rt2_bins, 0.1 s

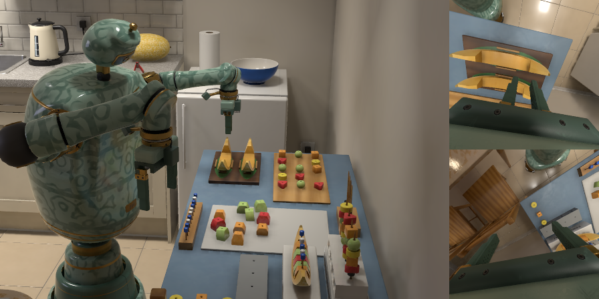R 454 -344 1130, 0 0 -100, 0 100 0, 110. L 208 603 935, 2 -1 -100, -30 95 -2, 25. Base. Camera 1086 -1415 1721, -38 85 -37, 91 41 1

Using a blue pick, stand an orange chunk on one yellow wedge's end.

0 128 128 128 128 128 128 0 139 112 131 128 128 121 197 128 128 128
